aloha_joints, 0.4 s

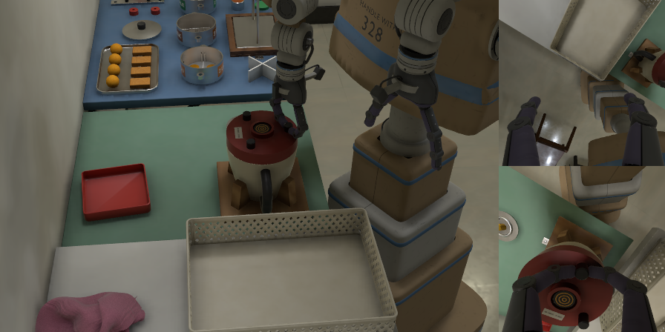R joints 110 9 -109 122 -67 7 120, 284 -112 177, 0 0 -100, 14 99 0, 13, tips 0 -15 129, 0 15 131. L joints 149 27 -119 114 -70 46 -98, 332 224 381, 0 0 -100, 0 -100 0, 126, tips 0 75 146, 0 -74 147. Torso joints 480. Base. Camera 1102 774 1103, -47 -59 -65, -78 63 0
[2.601, 0.466, -2.085, 1.985, -1.218, 0.798, -1.714, 1.00, 0.000, 0.075, 0.146, 0.000, -0.074, 0.147, 1.914, 0.159, -1.897, 2.136, -1.173, 0.119, 2.087, 0.10, 0.000, -0.015, 0.129, 0.000, 0.015, 0.131, 0.480, 0.000, 0.000, 0.000]

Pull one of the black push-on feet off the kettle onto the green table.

[2.601, 0.467, -2.085, 1.985, -1.218, 0.798, -1.714, 1.00, 0.000, 0.075, 0.146, 0.000, -0.074, 0.147, 1.945, 0.167, -1.869, 2.148, -1.186, 0.159, 2.097, 0.00, 0.000, 0.006, 0.114, 0.000, -0.019, 0.102, 0.480, 0.000, 0.000, 0.000]
